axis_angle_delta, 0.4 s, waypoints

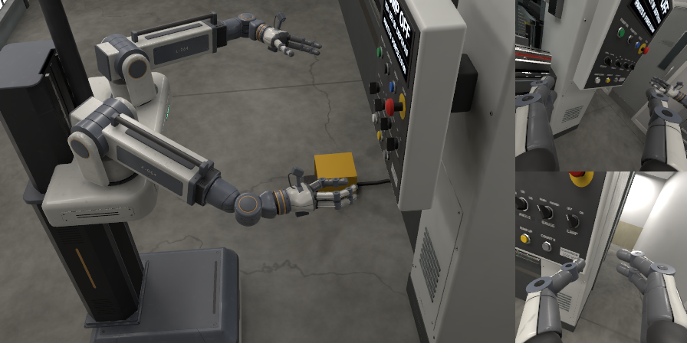R 641 -332 1078, 98 21 -1, 20 -92 33, 45, tips 0 -32 145, 12 30 147, -12 30 147. L 590 257 1110, 73 -68 -7, -62 -69 37, 126, tips 0 75 145, 12 -74 147, -12 -74 147. Camera 479 -1275 2023, -4 73 -68, 100 -3 -8

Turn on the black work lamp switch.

right position: 6.4 12.4 2.1; rotation: -0.90 0.02 -0.44 11.8; gripper: 4.5; thumb: 0.0 0.0 0.0; index: 0.0 0.0 0.0; middle: 0.0 0.0 0.0
left position: 0.0 0.0 0.0
